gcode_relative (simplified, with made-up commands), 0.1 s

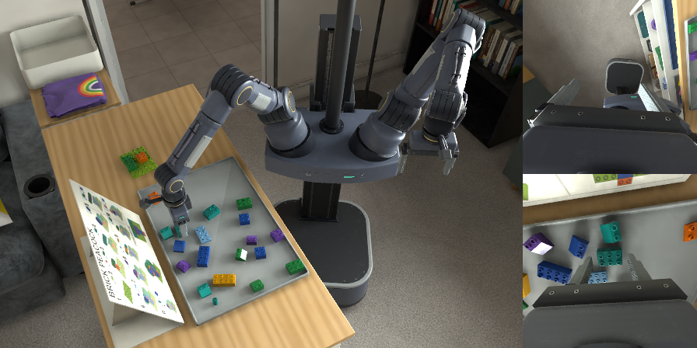R 425 -476 41, 0 0 -100, -88 -48 0, 64. L 387 219 310, 0 0 -100, 0 -100 0, 110. Base. Camera 1352 -136 1348, -66 -6 -75, -7 100 -1

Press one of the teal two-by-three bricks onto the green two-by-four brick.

T1 G91 G1 X-0.7 Y0.4 Z-5.0 A0.0 B-0.4 C-0.3 S64.4
